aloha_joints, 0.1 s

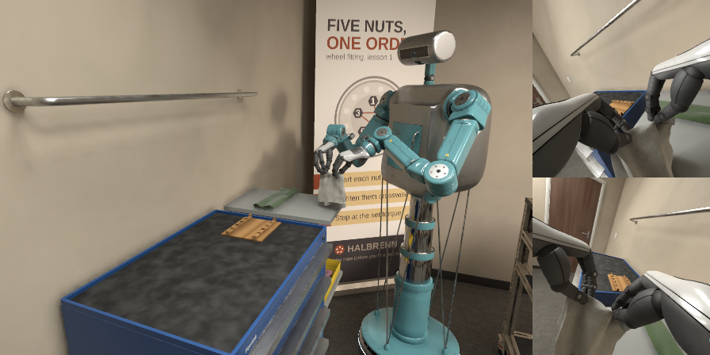R joints 25 15 -30 117 30 -71 30, 457 -16 1112, 6 47 -88, 92 31 23, 0, tips 15 45 123, 22 54 125, 4 54 124. L joints 39 26 -63 129 -3 -94 92, 435 50 1113, 33 -33 -88, -92 -31 -23, 0, tips 17 -41 123, 21 -55 125, 4 -54 125. Torso joints 470. Base. Camera 1006 1283 1439, -22 -94 -24, -97 23 -1
[0.686, 0.455, -1.100, 2.252, -0.054, -1.641, 1.604, 0.00, 0.017, -0.041, 0.123, 0.021, -0.055, 0.125, 0.004, -0.054, 0.125, 0.436, 0.262, -0.527, 2.035, 0.522, -1.236, 0.530, 0.00, 0.015, 0.045, 0.123, 0.022, 0.054, 0.125, 0.004, 0.054, 0.124, 0.470, 0.000, 0.000, 0.000]

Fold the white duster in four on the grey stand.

[0.677, 0.559, -1.076, 2.309, 0.034, -1.532, 1.568, 0.00, 0.017, -0.050, 0.120, 0.021, -0.047, 0.122, 0.004, -0.050, 0.123, 0.390, 0.211, -0.564, 2.109, 0.346, -1.302, 0.644, 0.00, 0.018, 0.060, 0.117, 0.020, 0.042, 0.120, 0.004, 0.049, 0.122, 0.469, 0.000, 0.000, 0.000]
